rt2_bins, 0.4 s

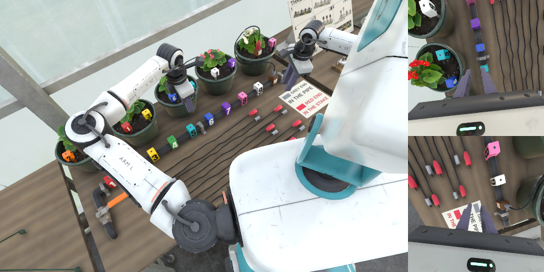R 593 -199 99, 13 8 -99, 99 -1 12, 26. L 535 231 167, 16 -4 -99, -93 -35 -13, 30. Base. Camera -63 194 813, 56 0 -83, -17 -98 -12

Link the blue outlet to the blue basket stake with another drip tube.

0 113 134 119 76 141 145 203 91 192 107 172 157 110 195 128 128 128
